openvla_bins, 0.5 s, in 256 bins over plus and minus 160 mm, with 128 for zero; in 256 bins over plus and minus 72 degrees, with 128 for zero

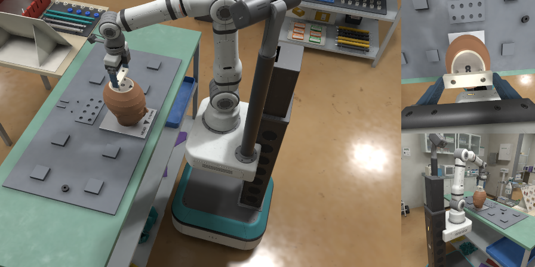R -296 -216 1435, -2 61 79, 25 -76 59, 91. Base. Camera 1293, 3 -61 -79

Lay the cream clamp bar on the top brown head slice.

128 134 136 128 128 128 190 128 128 128
